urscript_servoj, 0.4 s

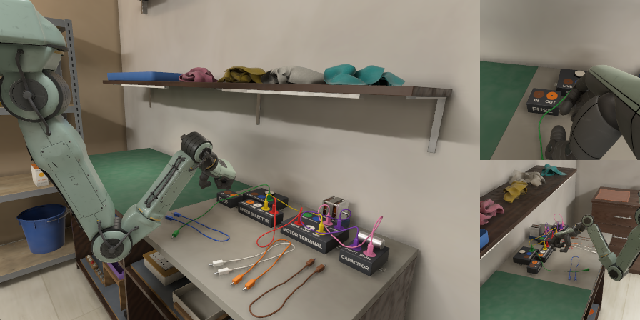R joints 22 13 130 35 -103 19, 566 -16 119, 10 53 -84, 99 -15 3, 10, tips 22 36 128, 23 77 130, 8 53 89, -13 48 80. Torso joints 501. Base. Camera -25 -810 468, 65 72 -25, 75 -66 3
servoj([0.3802, 0.2319, 2.2699, 0.6151, -1.7990, 0.3238])
rq_move(232)
set_thumb([0.022, 0.036, 0.128])
set_index([0.023, 0.077, 0.130])
set_middle([0.008, 0.053, 0.089])
set_ring([-0.013, 0.048, 0.080])
set_torso([0.501])
set_base([0.000, 0.000, 0.0000])

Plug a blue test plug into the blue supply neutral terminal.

servoj([0.3971, 0.0731, 2.2680, 0.8092, -1.8691, 0.0166])
set_thumb([0.022, 0.035, 0.128])
set_index([0.024, 0.078, 0.130])
set_middle([0.008, 0.052, 0.089])
set_base([0.000, 0.000, -0.0001])
